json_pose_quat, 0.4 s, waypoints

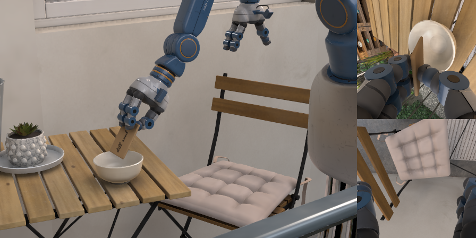R 495 57 956, 0 0 -100, 0 100 0, 115, tips 0 -72 116, 15 70 117, -15 70 117. L 336 558 838, 0 66 -75, 0 -75 -66, 1, tips 0 12 115, 15 -12 120, -15 -12 120. Camera -843 1237 1261, 79 -54 -29, -57 -82 -2
{"right": {"position": [0.495, 0.057, 0.956], "rotation": [0.000, 0.000, -1.000, 0.000], "gripper": 0.115, "thumb": [0.000, -0.072, 0.116], "index": [0.015, 0.070, 0.117], "middle": [-0.015, 0.070, 0.117]}, "left": {"position": [0.336, 0.558, 0.838], "rotation": [0.355, -0.935, 0.000, 0.001], "gripper": 0.001, "thumb": [0.000, 0.012, 0.115], "index": [0.015, -0.012, 0.120], "middle": [-0.015, -0.012, 0.120]}}

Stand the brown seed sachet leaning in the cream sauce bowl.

{"left": {"position": [0.339, 0.555, 0.804], "rotation": [0.354, -0.935, 0.003, 0.008], "gripper": 0.000, "thumb": [0.000, 0.007, 0.112], "index": [0.015, -0.006, 0.116], "middle": [-0.015, -0.005, 0.117]}}
